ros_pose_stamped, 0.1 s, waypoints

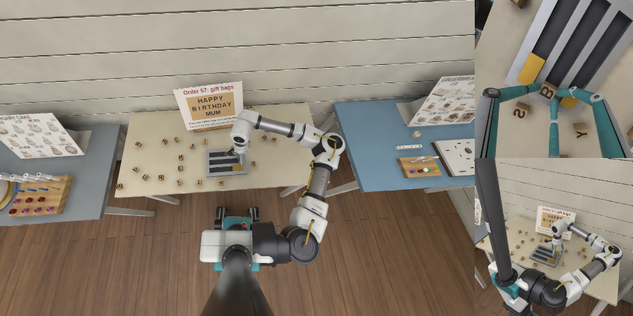R 463 -13 36, 2 0 -100, 99 10 2, 23, tips 0 -33 200, 8 6 200, -9 6 200. Base. Camera 118 -5 918, 36 1 -93, 1 -100 0
pose: {position: {x: 0.4630, y: -0.0132, z: 0.0359}, orientation: {x: 0.669, y: 0.743, z: 0.006, w: 0.006}}
gripper: {position: 0.0232}
thumb: {thumb_x: 0.0000, thumb_y: -0.0333, thumb_z: 0.2003}
index: {index_x: 0.0084, index_y: 0.0057, index_z: 0.2001}
middle: {middle_x: -0.0089, middle_y: 0.0056, middle_z: 0.2000}
base: {forward: 0.0000, left: 0.0000, turn_left: 0.000}

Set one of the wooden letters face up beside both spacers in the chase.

pose: {position: {x: 0.4647, y: -0.0134, z: 0.0325}, orientation: {x: 0.671, y: 0.741, z: -0.008, w: -0.011}}
gripper: {position: 0.0086}
thumb: {thumb_x: 0.0000, thumb_y: -0.0283, thumb_z: 0.1993}
index: {index_x: 0.0058, index_y: 0.0006, index_z: 0.1986}
middle: {middle_x: -0.0066, middle_y: 0.0014, middle_z: 0.1986}
